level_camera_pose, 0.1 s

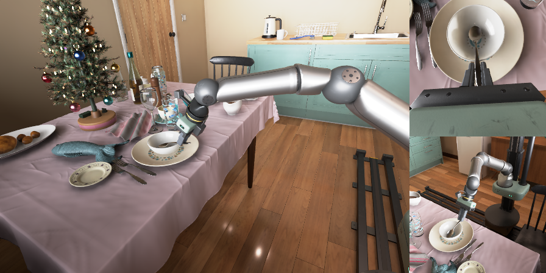R -104 384 693, -44 85 30, 56 0 83, 12. Base. Camera 455, -3 47 88, 100 7 0
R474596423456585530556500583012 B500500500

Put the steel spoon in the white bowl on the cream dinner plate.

R474596423455584530556500583028
